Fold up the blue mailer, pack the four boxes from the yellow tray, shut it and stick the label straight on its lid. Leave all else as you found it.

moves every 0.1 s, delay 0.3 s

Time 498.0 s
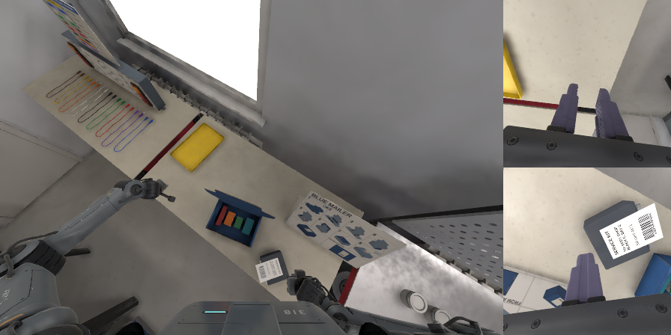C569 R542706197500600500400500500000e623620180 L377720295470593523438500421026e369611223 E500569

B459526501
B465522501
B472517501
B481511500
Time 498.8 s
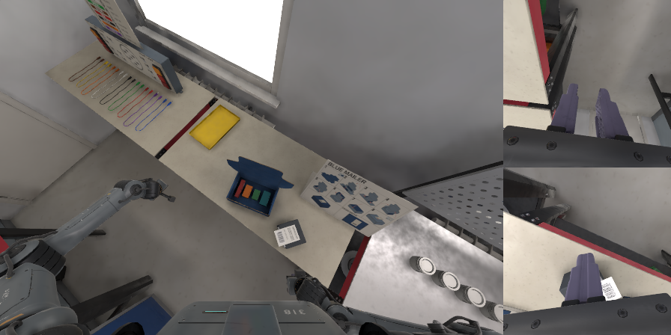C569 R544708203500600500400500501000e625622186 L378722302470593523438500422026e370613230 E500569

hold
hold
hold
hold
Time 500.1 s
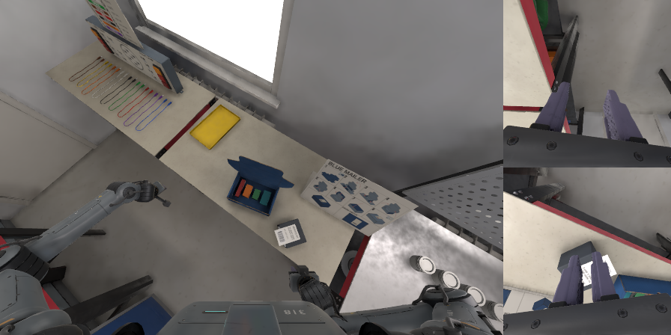C569 R546702214499599515400499499023e622628202 L380717300476594525425498434047e366607227 E500569

R499497522502490501500e522472506 L502489492498511499500
R499496520501490502500e518473503 L502489492498510499500
R499497518501490502500 L502490492498509499500
R500497517501490501500 L502490493498509499500
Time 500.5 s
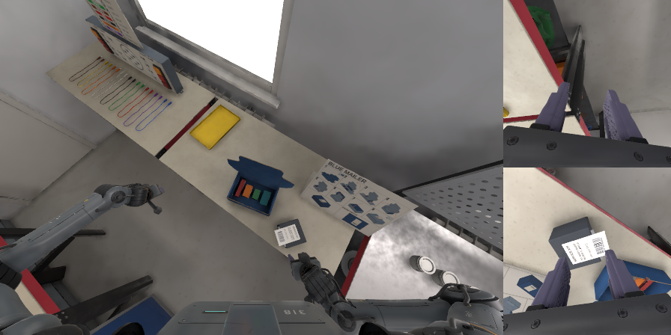C569 R547699226496597523401499484048e629620204 L381711295483595526413498451047e362600223 E500569

R500497521501489501500 L502488492498511499500
R501497526501487502500 L502485491498514499500
R501497529501486502500 L503484490497515498500
R500497532501484501500 L506485491497516498500
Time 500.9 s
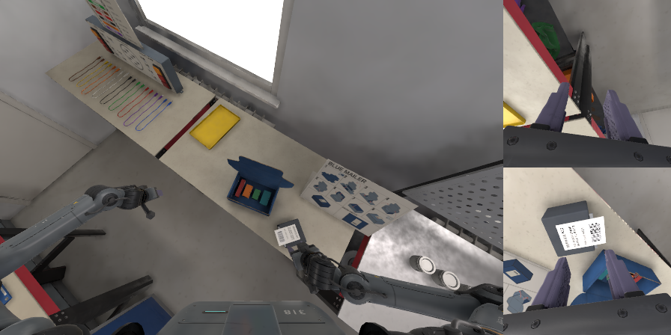C569 R546697235491597524405499470048e634612206 L382706292488596525406498465047e359595221 E500569

R500496534502483501500 L509486493498517498500
R501496535502482501500 L511487497499518499500
R501496535502482501500 L515490500499518499500
R500495536502483502500 L518493505499518498500
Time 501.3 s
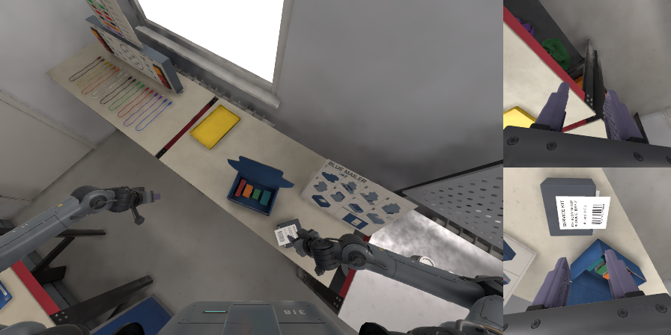C569 R547696248484596524413498450048e634612212 L384699288496597523401499487047e357588218 E500569

R500495535502483502500 L521496508500518498500
R500496535502482501500 L523497511501518498500
R500496536502483501500 L525498512501518498500
R500496536502483502500 L525499513501518499500
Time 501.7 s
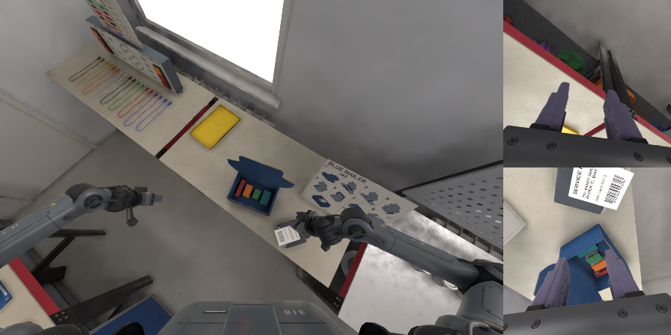C569 R547694264475595521430498429048e633611220 L390695287504598522401501514047e356586218 E500569

R502497537502485501500 L525499513501518499500
R504499540502489501500 L525499513501518498500
R505501544501493501500 L525499514501518498500
R508504547 L525499513501518498500
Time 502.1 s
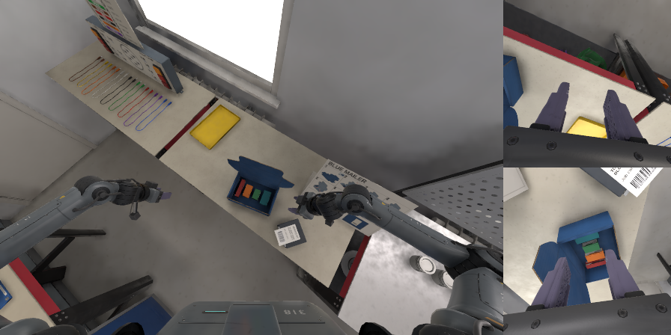C569 R547692280468593517451499413048e631612228 L401694293512597521409503541047e358591222 E500569

R507504539e488501522 L525499513501518498500
R504502519e494499512 L524499512501518499500
L526499511501519499500
L525499512501518498500e512507522
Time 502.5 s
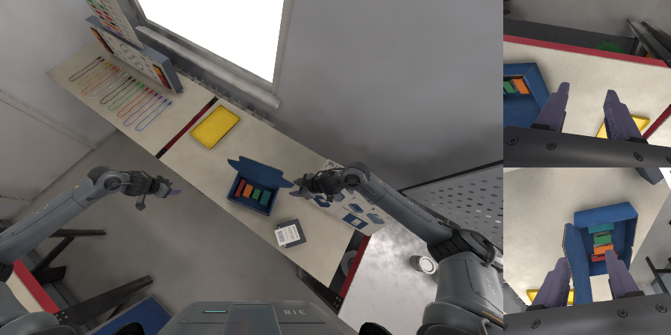C569 R550693299465593514462500407048e625614237 L412693298521596518424504565047e362597229 E500569

R500500500 L525499513501518498500
L525498513501518499500
L525499511501518499500
L524499512501518498500
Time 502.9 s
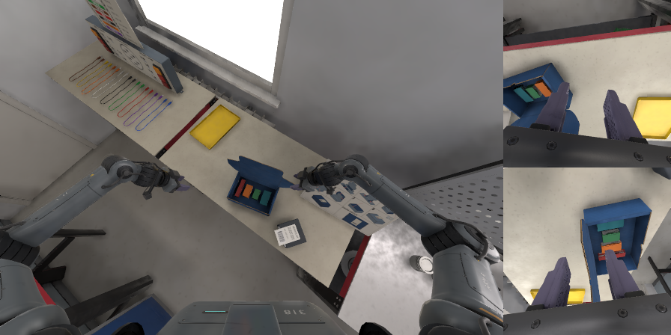C569 R551693303465593514462500408048e624614240 L423693304527595512445505584047e367601237 E500569

L524499512501518498500
L524499512501518499500
L524499512501518499500
L524498513501518498500
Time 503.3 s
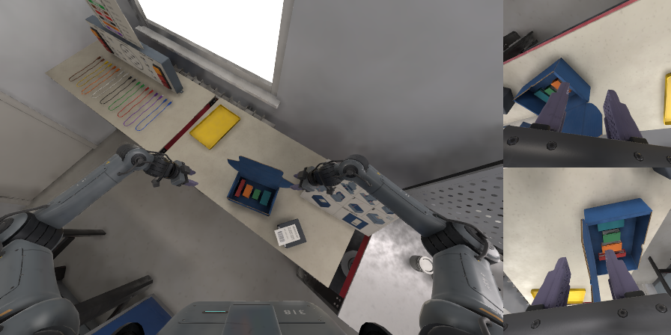C569 R551693304465593514462500408048e624614240 L434692309532595506471504596047e374604247 E500569

L524498512501518498500
L524499512501518499500
L524499512501518499500
L524499512501517498500
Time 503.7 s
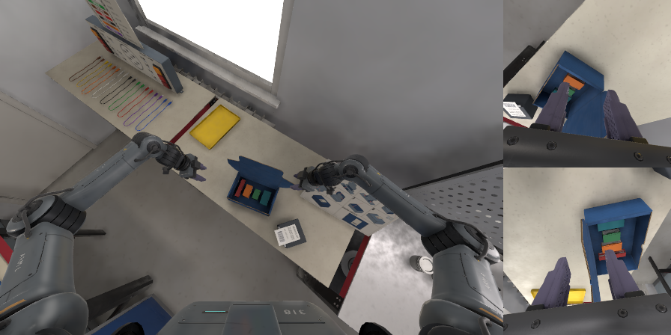C569 R551693304465593514462500408048e624614240 L445692314535594498499503600047e383606257 E500569

L525500515501516498500e531493525
L526501522501512499500e538487530
L526502530501508500500
L526504535
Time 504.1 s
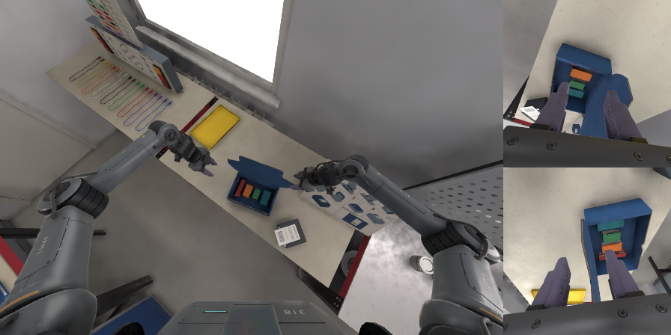C569 R551693304465593514462500408048e624614240 L456691320536593489526501597047e395606268 E500569

L523505533e559488523
L513502520e536490513
hold
hold
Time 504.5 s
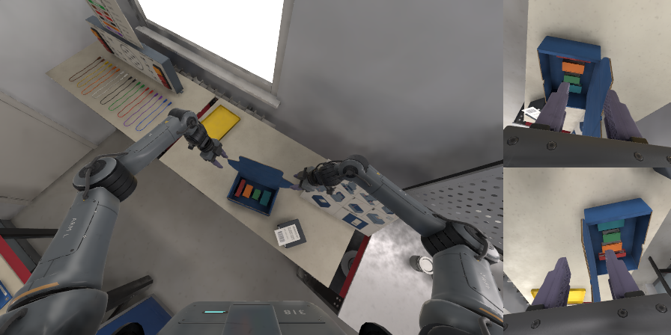C569 R550693304465593514462500408048e624614240 L467693332535593485539500592047e415601280 E500569

hold
hold
hold
R500500501 L500501501
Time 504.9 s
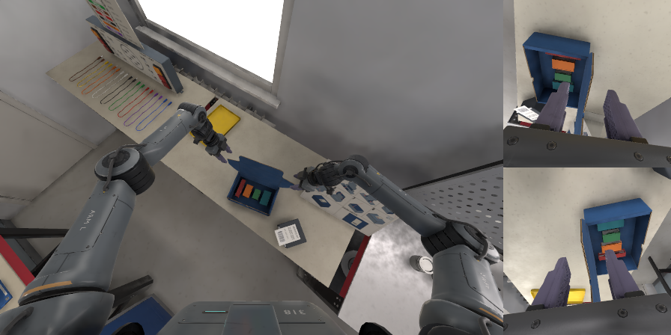C569 R550693304465593514462500408048e624614240 L470693337534593486538500592047e425599283 E500569

hold
hold
R500500500
hold
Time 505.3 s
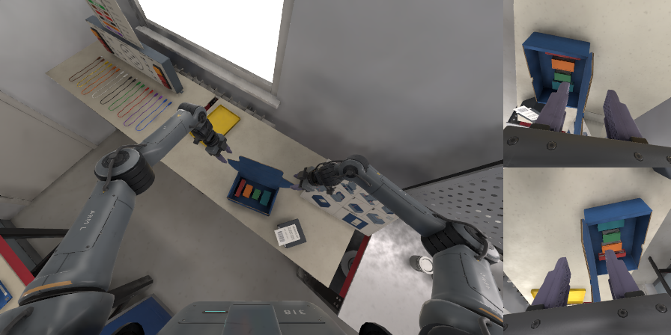C569 R551693304465593514462500408048e624614240 L470693337535593486538500592047e425599283 E500569

hold
R497510501 L504510498
R491524503 L509523496
R490527502 L510527495
R492521503 L508522497
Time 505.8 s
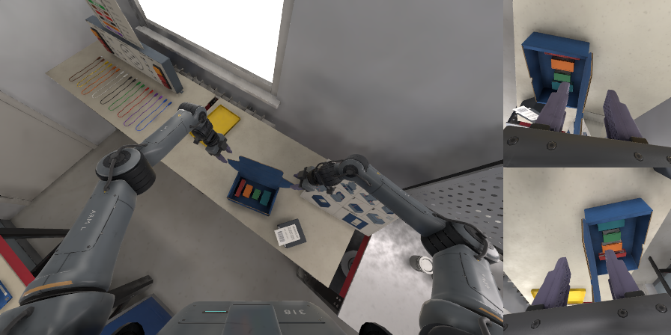C569 R551694304465593515462500408048e623614240 L471694337535593486538500592047e425599283 E500569

R496512503 L505513499
R498505501
hold
R500500500500500500460 L500500500500500500460
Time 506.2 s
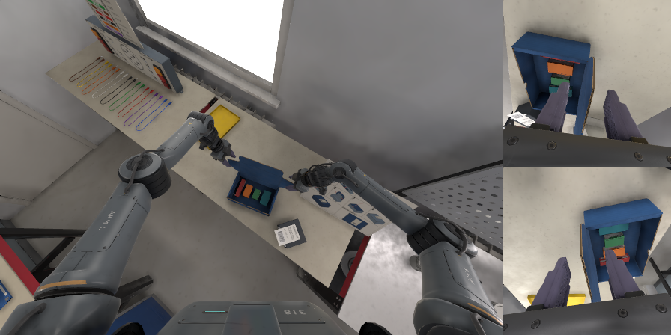C569 R547704305465593514462500408048e619619242 L475704335535593485538500592047e434604282 E500569

R500500499500500500460 L500500499500500500460
R500500500500500500460 L500500500500500500460
hold
hold
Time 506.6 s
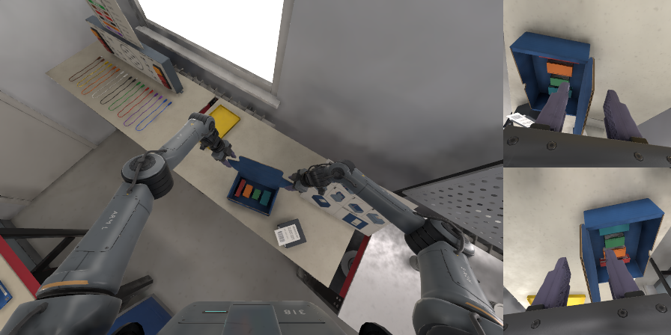C569 R547704306465593514462500408048e618620242 L475704335535593486538500592047e435604282 E500569

R500499500500500500460 L500500500500500500464
hold
hold
L500500499
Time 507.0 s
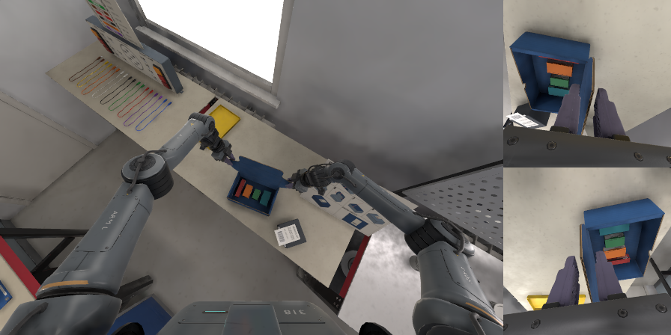C569 R547704305465593514462500408018e618620242 L475704335535593486538500592015e435604282 E500569

R499500498500505499500 L500501496500495500500
R496501495500513498500 L499501493501487501500
R494501492501518497500 L498501491502483502500
R493502491500518496500 L499501490503482502500
